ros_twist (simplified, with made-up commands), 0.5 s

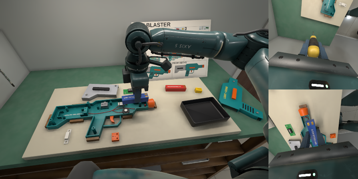R 411 -141 124, 1 0 -100, -99 17 -1, 23. L 586 277 300, 1 0 -100, -98 21 -1, 29. Base. Head -19 43. Camera 108 -27 458, 69 -24 -68, -33 -95 0

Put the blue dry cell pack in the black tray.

right_twist: {linear: {x: -0.081, y: -0.263, z: -0.006}, angular: {x: 0.00, y: 0.00, z: 0.04}}
right_gripper: {position: 0.000}
left_twist: {linear: {x: 0.000, y: 0.000, z: 0.000}, angular: {x: 0.00, y: 0.00, z: 0.00}}
left_gripper: {position: 0.000}
cmd_vel: {linear: {x: 0.000, y: 0.000}, angular: {z: 0.000}}
head: {pan: 0.00, tilt: 0.00}
